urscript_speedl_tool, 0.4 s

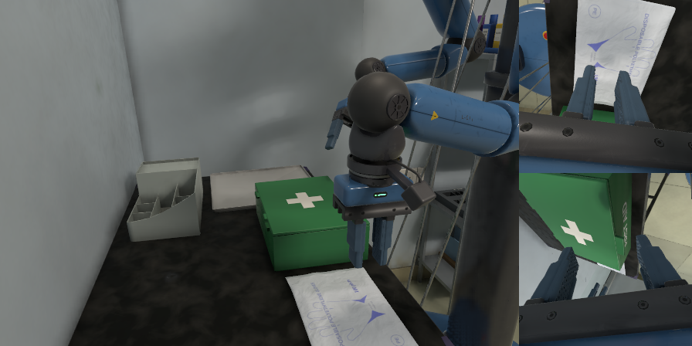R 193 275 854, -38 76 -53, 85 52 13, 70. L 144 310 463, 0 100 0, -99 0 -14, 26. Base. Camera 432, -2 35 94, 100 5 0

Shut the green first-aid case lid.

halt
